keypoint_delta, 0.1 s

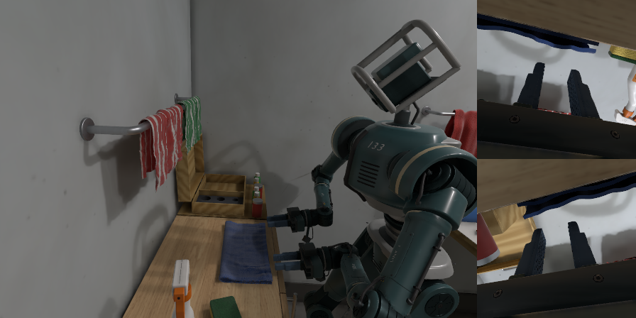R 142 544 942, -99 14 0, 0 -2 -100, 30. L 138 543 703, -99 13 1, -1 0 -100, 30. Base. Camera 585, 1 30 95, 100 -3 0

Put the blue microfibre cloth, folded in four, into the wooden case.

R506491499502508506502509497 L507490500501509500501509500 B500500500
